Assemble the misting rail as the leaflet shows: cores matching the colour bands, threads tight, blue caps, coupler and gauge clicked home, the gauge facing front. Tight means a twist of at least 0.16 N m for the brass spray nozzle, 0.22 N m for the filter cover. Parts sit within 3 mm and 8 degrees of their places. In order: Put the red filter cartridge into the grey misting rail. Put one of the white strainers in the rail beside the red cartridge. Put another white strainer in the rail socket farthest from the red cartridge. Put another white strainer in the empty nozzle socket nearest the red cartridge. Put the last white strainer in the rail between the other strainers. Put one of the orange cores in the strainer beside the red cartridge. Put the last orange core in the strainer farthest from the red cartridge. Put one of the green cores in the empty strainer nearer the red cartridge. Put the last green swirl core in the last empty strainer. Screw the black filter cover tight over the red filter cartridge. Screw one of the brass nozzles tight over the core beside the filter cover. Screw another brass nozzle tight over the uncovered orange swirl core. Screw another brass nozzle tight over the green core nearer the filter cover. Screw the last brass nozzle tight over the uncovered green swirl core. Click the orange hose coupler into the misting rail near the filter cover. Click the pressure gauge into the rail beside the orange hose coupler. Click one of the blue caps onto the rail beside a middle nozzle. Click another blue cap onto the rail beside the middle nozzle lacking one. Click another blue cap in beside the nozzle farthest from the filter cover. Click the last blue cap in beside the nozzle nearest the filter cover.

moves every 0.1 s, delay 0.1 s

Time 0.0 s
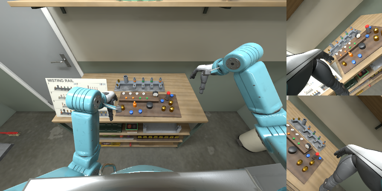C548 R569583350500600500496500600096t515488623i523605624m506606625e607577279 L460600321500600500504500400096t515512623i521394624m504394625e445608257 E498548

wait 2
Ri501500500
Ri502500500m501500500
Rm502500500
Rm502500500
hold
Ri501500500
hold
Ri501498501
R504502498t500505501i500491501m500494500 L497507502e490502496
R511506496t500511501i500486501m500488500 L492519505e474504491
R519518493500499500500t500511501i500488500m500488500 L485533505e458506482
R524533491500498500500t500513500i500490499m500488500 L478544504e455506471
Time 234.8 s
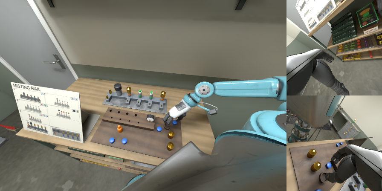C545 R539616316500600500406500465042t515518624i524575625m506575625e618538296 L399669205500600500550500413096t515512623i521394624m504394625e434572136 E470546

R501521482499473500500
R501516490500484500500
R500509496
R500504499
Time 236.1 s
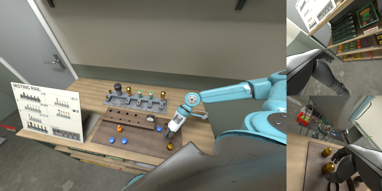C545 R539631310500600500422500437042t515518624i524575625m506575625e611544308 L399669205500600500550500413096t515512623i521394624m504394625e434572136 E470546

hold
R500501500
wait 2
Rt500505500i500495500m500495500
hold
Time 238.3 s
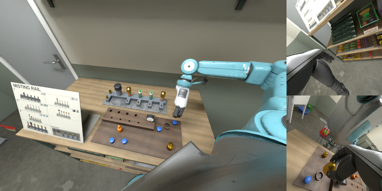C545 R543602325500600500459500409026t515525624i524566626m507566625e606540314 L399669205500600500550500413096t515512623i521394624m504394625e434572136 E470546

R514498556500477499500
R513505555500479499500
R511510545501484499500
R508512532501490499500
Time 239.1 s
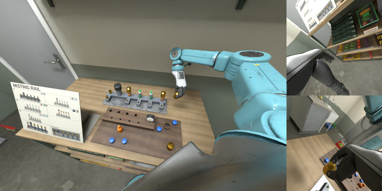C545 R551601359500600499506499400026t515525624i524566626m507566625e587540329 L399669205500600500550500413096t515512623i521394624m504394625e434572136 E470546

hold
hold
R500500501
R499500501
hold
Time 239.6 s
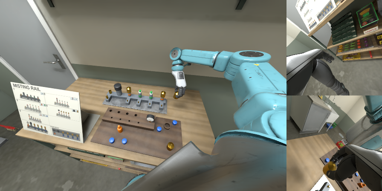C545 R551602359500600500506500400026t515525624i524566626m507566625e587540329 L399669205500600500550500413096t515512623i521394624m504394625e434572136 E470546

hold
hold
B502502505
B509507518
B517515535
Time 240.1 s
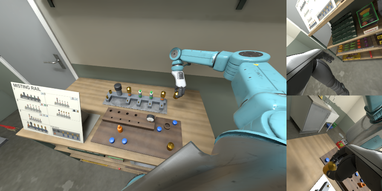C545 R551602359500600500506500400026t515525624i524566626m507566625e586540330 L399668205500600500550500413096t515512623i521394624m504394625e434572136 E470546

B523521550
B527525559
B527525559
B523522552
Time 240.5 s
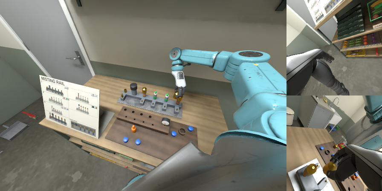C546 R551602359500600500506500400026t515525624i524566626m507566625e586540329 L399669205500600500550500413096t515512623i521394624m504394625e434572136 E470546

B517516539
B509508521
hold
hold
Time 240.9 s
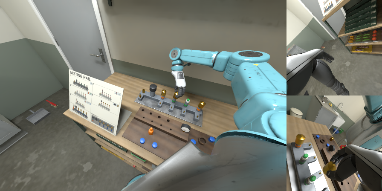C546 R551602359501600500506500400026t515525624i524566626m507566625e587540329 L400669205500600500550500413096t515512623i521394624m504394625e435572136 E470546

hold
hold
hold
hold
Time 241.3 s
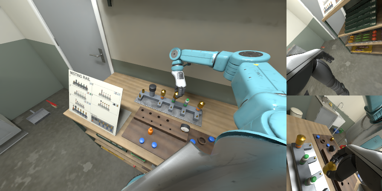C545 R551602359500600500506500400026t515525624i524566626m507566625e586540330 L399669205500600500550500413096t515512623i521394624m504394625e434572136 E470546

R501500502t500515496m499494498
R503499512500499500500
R506498522500497500500
R507502525500497500500
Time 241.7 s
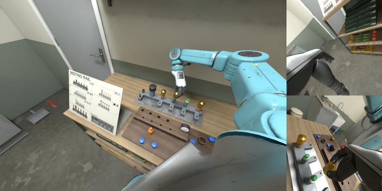C545 R551602361500600500507500400026t514525624i524566626m506566625e585541330 L399669205500600500550500413096t515512623i521394624m504394625e434572136 E470546

R506507521500497500500
R504509512
R501506504
R500503501
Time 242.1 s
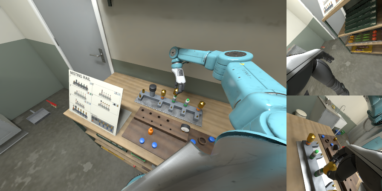C545 R554604369500600499511499401026t514525624i524566626m506566625e578542333 L399669205500600500550500413096t515512623i521394624m504394625e434572136 E470546

R500501500
hold
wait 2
Rt503515496
R501499500
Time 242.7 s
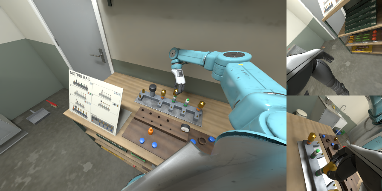C545 R554605369500600500511500401026t514525624i524566626m506566625e577543333 L399669205500600500550500413096t515512623i521394624m504394625e434572136 E470546

hold
hold
hold
R501503499500500499500
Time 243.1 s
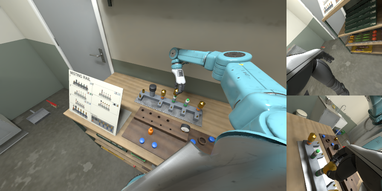C545 R554605370500600500511500401026t515525624i524566626m506566625e578542333 L399669205500600500550500413096t515512623i521394624m504394625e434572136 E470546

R502506498499500497500
R502508498
R500509499
R500510500
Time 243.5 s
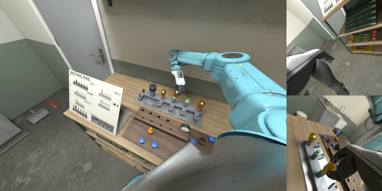C545 R555607369503600499511499401026t515525624i524566626m506566625e577543334 L399669205500600500550500413096t515512623i521394624m504394625e434572136 E470546

R500510500
R500510500
R500509500
R500507500
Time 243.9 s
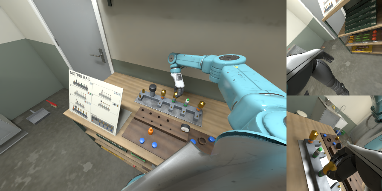C545 R555612369503600499511499401026t515525624i524566626m506566625e576545334 L399669205500600500550500413096t515512623i521394624m504394625e434572136 E470546

R500504500
R500502500
hold
hold
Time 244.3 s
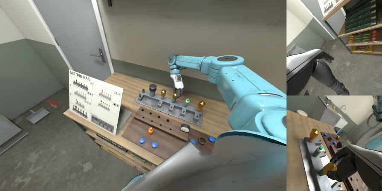C545 R554613369502600499511499401026t514525624i524565625m505566625e575546334 L399669205500600500550500413096t515512623i521394624m504394625e434572136 E470546

hold
R501501500t502521494i498489496m500491497
R501502500500502500500t503522493i498488496
R501502499500514500500t503523493m500490497
R501501499500528500500
R501501499500541500500e518500494
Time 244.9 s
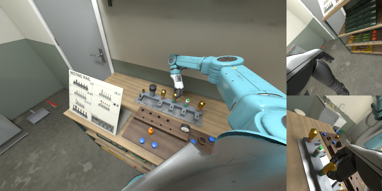C545 R554613369502600499503499400025t514525624i524565625m505565625e576547334 L399669205500600500550500413096t515512623i521394624m504394625e434572136 E470546

R501502499500551500500
R501501499500556500500
R501501500500557500500
R500501500500557501500
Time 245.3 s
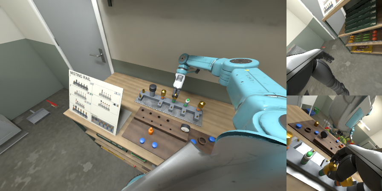C545 R554613369502600498440499420025t513525624i524565625m505565625e587547329 L399669205500600500550500413096t515512623i521394624m504394625e434572136 E470546

R500501500500557501500
R500501500500557501500
R500501500500556500500
R500501500500550500500
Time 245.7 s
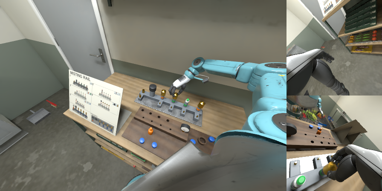C545 R554614369500600498401499489025t513525624i525565625m505565625e605544315 L399669205500600500550500413096t515512623i521394624m504394625e434572136 E470546

R501501499500543501500
R501501500500538501500t505524493
R500501500500535501500
R500501499500532500500
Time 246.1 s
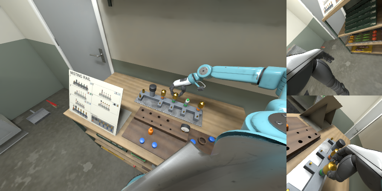C545 R554614369498600498411499546025t513526624i525565625m505566625e614540305 L399669205500600500550500413096t515512623i521394624m504394625e434572136 E470546

R500501499500531500500
R499501499500531500500
R499501499500533500500
R500501500500535500500
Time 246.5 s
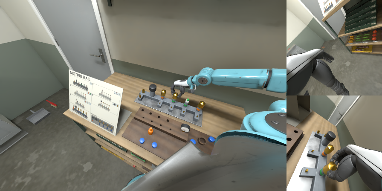C545 R554614369498600499446499584025t514526624i525565625m505566625e616538302 L399669205500600500550500413096t515512623i521394624m504394625e434572136 E470546

R500501500500538500500
R500501500500545500500
R500501501501552500500
R500501501501556499500e472511536
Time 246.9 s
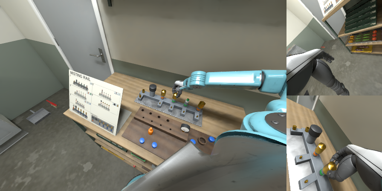C545 R554614369497600501499499600025t514526624i525565625m505566625e613540306 L399669205500600500550500413096t515512623i521394624m504394625e434572136 E470546

R500500501500557499500
R500500501500557499500
R500500501500557499500
R501500501500557499500
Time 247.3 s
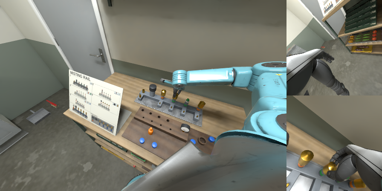C545 R554614369499600503564499577025t514525624i525565625m505565625e600545320 L399669205500600500550500413096t515512623i521394624m504394625e434572136 E470546

R501500501499557500500e463508523
R501500501499557500500
R501500500500551499500
R501500500500532499500
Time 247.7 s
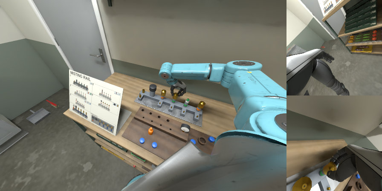C545 R555614369501600502600499495025t513525624i524565625m505565625e585549329 L399669205500600500550500413096t515512623i521394624m504394625e434572136 E470546

hold
hold
Rt506522493
Rt503511498i499494499m500495499
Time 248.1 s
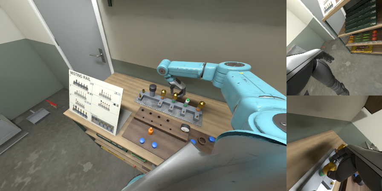C545 R555614369502600502595499468025t513525624i524565625m505566625e581551331 L399669205500600500550500413096t515512623i521394624m504394625e434572136 E470546

R501500500499499500500t499500500i500501500m500500501
R501500501500497500500t499499500m500501500
R501501501500491500500t500499500i500502500m500502500
R500501501500472501500t500499500i500502500m500502499
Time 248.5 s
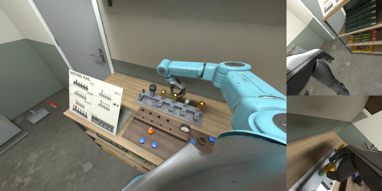C545 R555614369502600502595498469027t513524624i525566625m505566626e582551331 L399669205500600500550500413096t515512623i521394624m504394625e434572136 E470546

R500500500500452501500t500498500i500504500m500503500e524491489
R500500500500441500500t501495500i500506500m500507499
R499500500500439500500m501506500
R499500499500440500500t502498500i499504500m501504500
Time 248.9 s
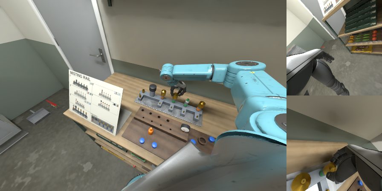C545 R555614370500600503596499528034t513521624i525570625m505570626e591548326 L399669205500600500550500413096t515512623i521394624m504394625e434572136 E470546

R499500499500440501500t501501500
R499500499501440501500
R499499500501441501500
R500500500501446501500
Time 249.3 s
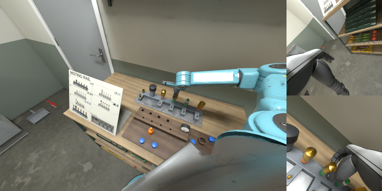C545 R554614370498600502539499592040t515519624i524574625m506574626e607543313 L399669205500600500550500413096t515512623i521394624m504394625e434572136 E470546

R500500500500451501500
R500500500500457501500
R500499501501464502500
R501499501501469502500
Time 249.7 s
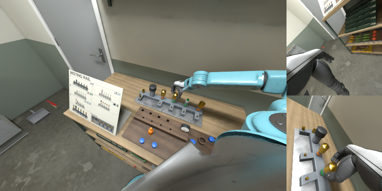C545 R553614369498600500475499597039t515520624i524574625m506574626e615539302 L399669205500600500550500413096t515512623i521394624m504394625e434572136 E470546

R501499501500470501500
R501500501500470500500
R500500501501470500500
R500500500501469500500
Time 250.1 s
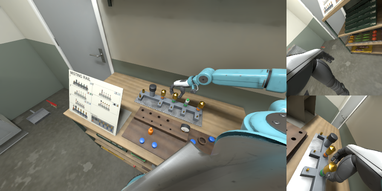C545 R554614369496600499430498572039t515520624i524574625m506574626e615539302 L399669205500600500550500413096t515512623i521394624m504394625e434572136 E470546

R499499500500469500500
R499499500500465500500
R499500500501455500500
R500500499501446501500e472509534
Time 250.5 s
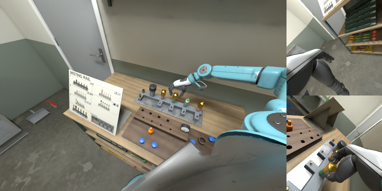C545 R554614369497600498406498533039t515520624i524574625m506574626e612541307 L399669205500600500550500413096t515512623i521394624m504394625e434572136 E470546

R500500500501441501500
R500499501502439500500
R500501499501439499500
R501501500501439498500
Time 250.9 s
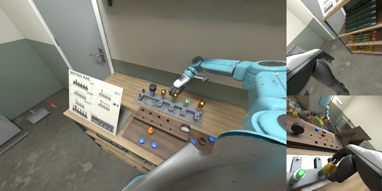C545 R554613369497600499412496453039t515520624i524574625m506574626e598545322 L399668205500600500550500413096t515512623i521394624m504394625e434572136 E470546

R501500500502439498500e454502527
R500500500502439498500
R501500501502439498500
R501501501501446498500
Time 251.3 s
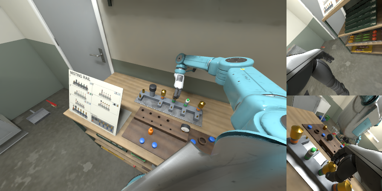C545 R554613369498600499480499402039t515520624i524574625m506574626e580547332 L399668205500600500550500413096t515512623i521394624m504394625e434572136 E470546

R501501501501468498500
hold
hold
hold
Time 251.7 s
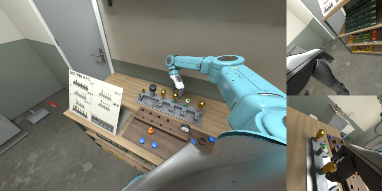C545 R554614369500600500529500404039t515520624i524574625m506574626e575546334 L399669205500600500550500413096t515512623i521394624m504394625e434572136 E470546

Rt500504500i500497500m500495500
Rt500505500i500496500m500494500
R500500500500501500500t500505500i500496500
Rt500504500i500496500m500494500
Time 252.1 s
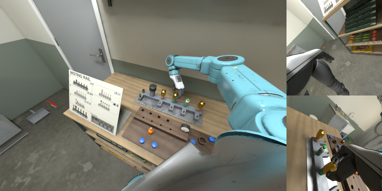C545 R554614369500600500529500404032t515523624i524571625m506570626e575546334 L399668205500600500550500413096t515512623i521394624m504394625e434572136 E470546

R500500500500501500500t500499500i500496500m500494500
R500500500500503500500i500496500m500499499
R500500500500511500500i500498500m500500499e501498500
R500500501500521500500t501511498i500498499m500495498
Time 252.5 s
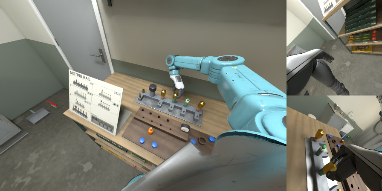C545 R554614369500600500525500403030t515522624i524567625m506567626e575546334 L399669205500600500550500413096t515512623i521394624m504394625e434572136 E470546

R500500501500537500500t501519496i499493498m500490497
R500500500500551500500t501515497i499494499m500491498
R501500500500557500500t501514496i499493498m500491497e532499485
R501500500501558500500t501515496i499493498m499490497
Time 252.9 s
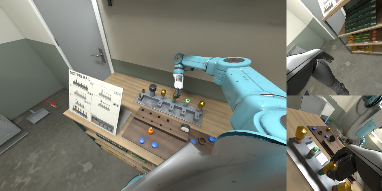C545 R554614369501600500467500406026t515526624i524567625m507567626e580547332 L399668205500600500550500413096t515512623i521394624m504394625e434572136 E470546

R500500500501559500500t502518495i499492498m499489496
R501500500500559501500t502520494i498491497m499488495
R501500500500559501500t502522493i498490497m500487495
R501500500501558500500
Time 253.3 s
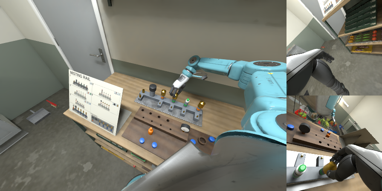C545 R554614369501600500407500463025t515526624i524567625m506566625e598545322 L399668205500600500550500413096t515512623i521394624m504394625e434572136 E470546

R501500500501553500500
R501500500501547501500
R501500499501543500500
R501500499501537500500
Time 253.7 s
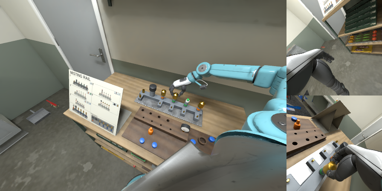C545 R554614369501600500404501528025t515526624i524567625m506566625e611541308 L399668205500600500550500413096t515512623i521394624m504394625e434572136 E470546

R501500499500533500500
R500500499500532500500
R500500499500532500500
R500500499501532500500
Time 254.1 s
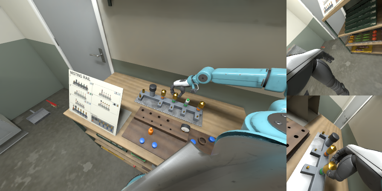C545 R554614369500600499435501576025t515526624i524567625m506567625e615539302 L399668205500600500550500413096t515512623i521394624m504394625e434572136 E470546

R500500499501532499500
R500500499500533499500
R500500499500541499500
R500500500500549499500
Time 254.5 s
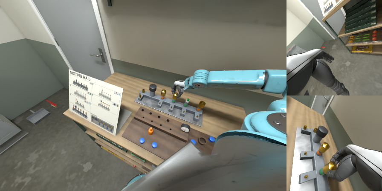C545 R554614369500600499471500596025t515526624i524567625m506567626e615539303 L399668205500600500550500413096t515512623i521394624m504394625e434572136 E470546

R500500500500555499500e476509533
R500500500500557499500
R500500500500558498500
R500500500500559498500
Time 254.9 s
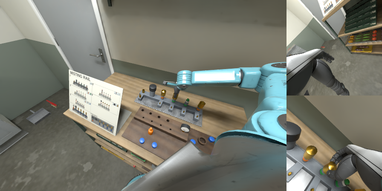C545 R554614369499600499545501589025t515526624i524567625m506566625e606543315 L399669205500600500550500413096t515512623i521394624m504394625e434572136 E470546

R500500500500559499500
R500500500500559499500
R500500500500559499500e465509520
R500500500499557499500
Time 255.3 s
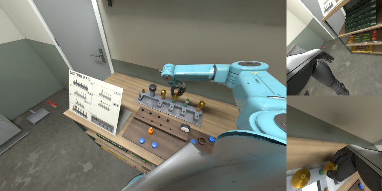C545 R554614369499600500599501513025t515526624i524566625m506566625e590548327 L399669205500600500550500413096t515512623i521394624m504394625e434572136 E470546

R500500500499539499500
R500500499500517499500
Rt502521494i499491498m499488495
Rt501515496i499494498m499491496
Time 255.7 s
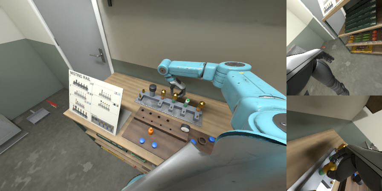C545 R554614369500600500594500467025t515526624i524566625m506566625e581550331 L399669205500600500550500413096t515512623i521394624m504394625e434572136 E470546

Rt501514497i499494499m500491497
Rt500506499i499498499m500496499
R500500500500499500500t500500499i499500500m501500500
R500500500500497500500t500499500i500501500m500501500
R500500500500493500500t500499500i500502500m500502500
R500500500500476500500t500499500i500502500m500503500
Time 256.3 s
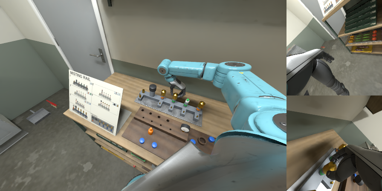C545 R554614369500600500595500469029t515524624i524568625m506567626e582550331 L399669205500600500550500413096t515512623i521394624m504394625e434572136 E470546

R500500500500455500500t500496500i500505500m500505500
R500499500500443500500m500507500e530488485
R500500499500440500500m500504500
R500500499500440500500t500499500i500502500
